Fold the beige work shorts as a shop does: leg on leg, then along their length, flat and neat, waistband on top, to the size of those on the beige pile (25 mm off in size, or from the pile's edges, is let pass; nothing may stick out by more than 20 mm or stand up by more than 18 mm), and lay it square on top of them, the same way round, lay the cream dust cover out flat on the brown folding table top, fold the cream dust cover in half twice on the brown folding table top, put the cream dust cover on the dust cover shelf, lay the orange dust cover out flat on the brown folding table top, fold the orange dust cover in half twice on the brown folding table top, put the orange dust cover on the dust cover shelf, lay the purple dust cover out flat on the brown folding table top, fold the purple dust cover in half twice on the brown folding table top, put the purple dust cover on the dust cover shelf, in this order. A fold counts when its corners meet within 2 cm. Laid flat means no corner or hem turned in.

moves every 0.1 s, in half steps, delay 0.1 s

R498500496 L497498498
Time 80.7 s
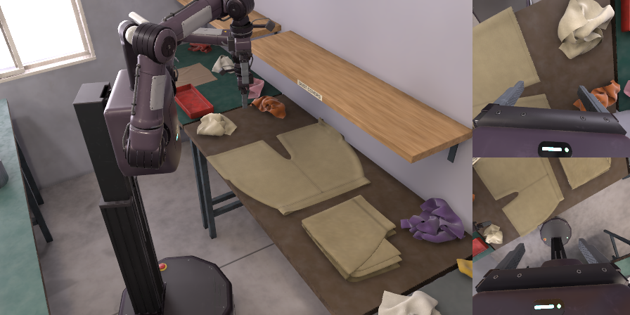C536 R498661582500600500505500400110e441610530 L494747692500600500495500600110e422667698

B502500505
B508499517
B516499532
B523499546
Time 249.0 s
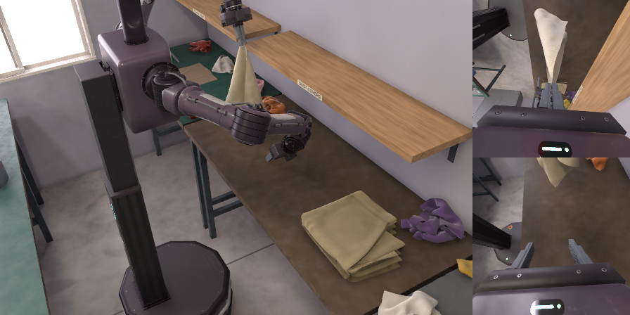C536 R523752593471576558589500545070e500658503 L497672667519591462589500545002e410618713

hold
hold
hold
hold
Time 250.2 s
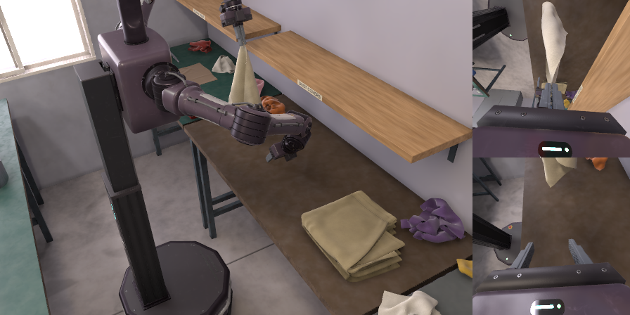C536 R523752593471576558589500545070e500658503 L497672667519591462589500545002e410618713

hold
hold
hold
hold
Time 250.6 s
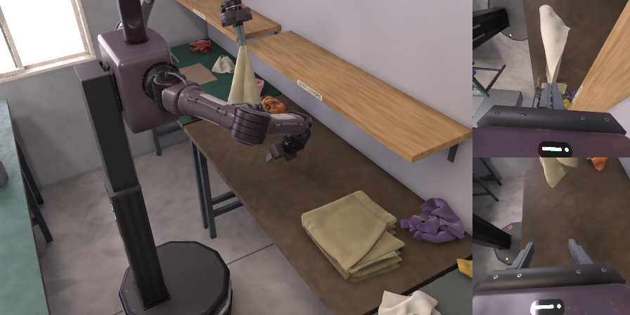C536 R523752593471576558589500545070e500658503 L497672667519591462589500545002e410618713

hold
hold
hold
hold
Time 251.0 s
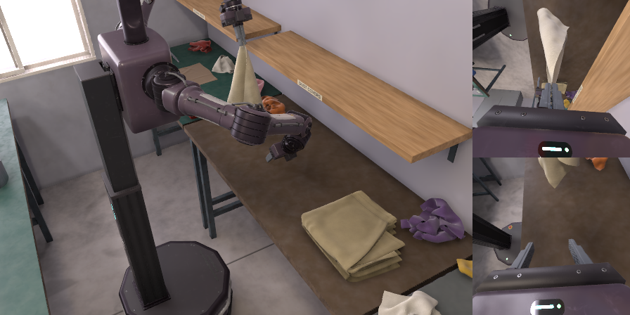C536 R523752593471576558589500545070e500658503 L497672667519591462589500545002e410618713

hold
hold
hold
hold
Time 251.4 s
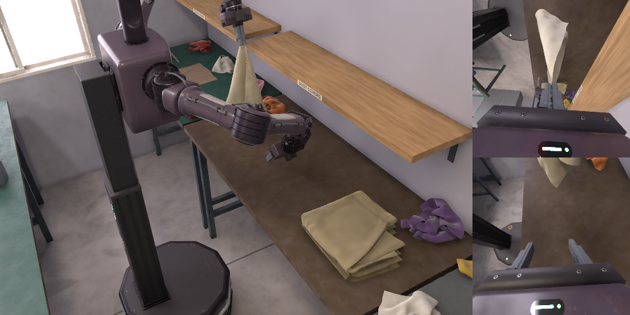C536 R523752593471576558589500545070e500658503 L497672667519591462589500545002e410618713

hold
hold
hold
hold
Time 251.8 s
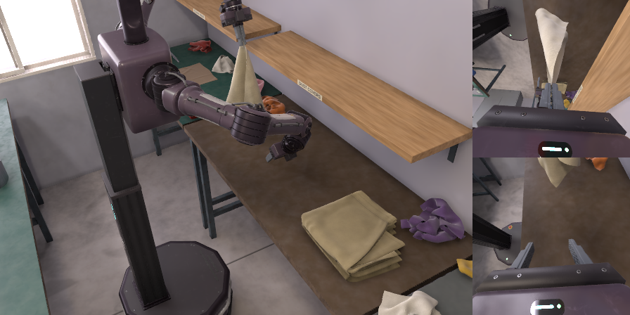C536 R523752593471576558589500545070e500658503 L497672667519591462589500545002e410618713

hold
hold
hold
hold
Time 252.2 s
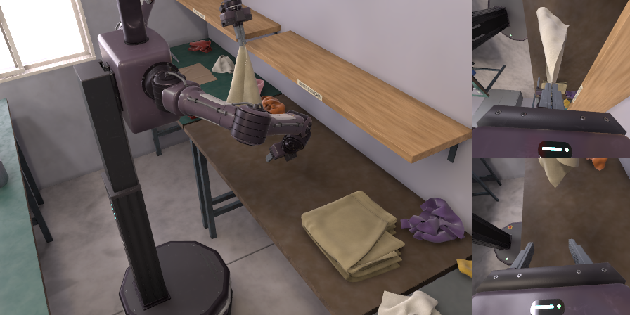C536 R523752593471576558589500545070e500658503 L497672667519591462589500545002e410618713

hold
hold
hold
hold
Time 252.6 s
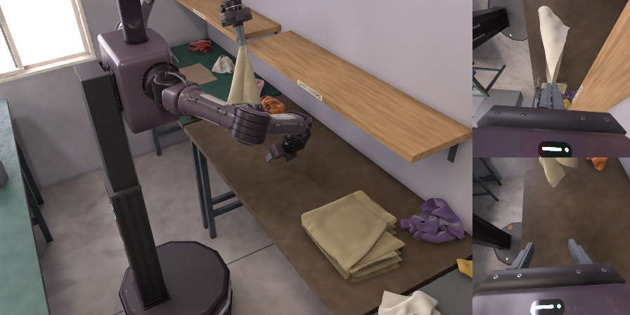C536 R523752593471576558589500545070e500658503 L497672667519591462589500545002e410618713

hold
hold
hold
hold
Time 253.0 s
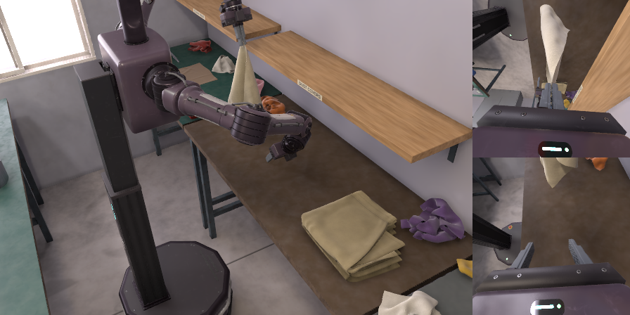C536 R523752593471576558589500545070e500658503 L497672667519591462589500545002e410618713

hold
hold
hold
hold
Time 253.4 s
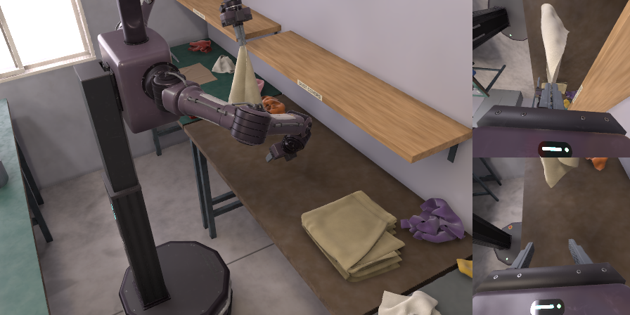C536 R523752593471576558589500545070e500658503 L497672667519591462589500545002e410618713

hold
hold
R494496499504506500500 L501496498500494500500
R490494497508512502500 L507494495500490500500
